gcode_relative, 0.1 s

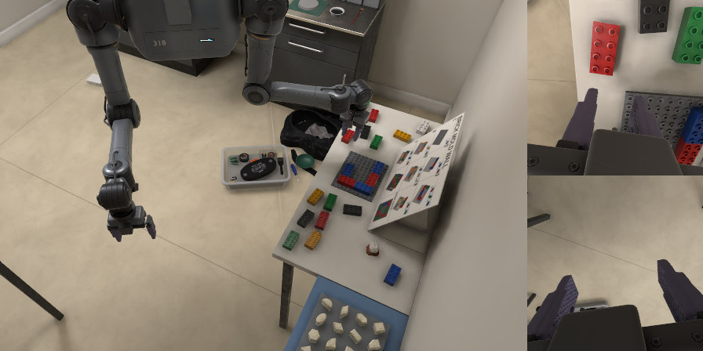R 469 -206 119, 0 0 -100, 0 -100 0, 94. L 71 560 73, 0 0 -100, 65 76 0, 40. Base. Camera 1117 143 1193, -62 5 -79, 9 100 -1

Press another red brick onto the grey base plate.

T2 G91 G1 X-12.8 Y2.9 Z-1.2 A0.0 B-0.1 C-0.8 S40.3
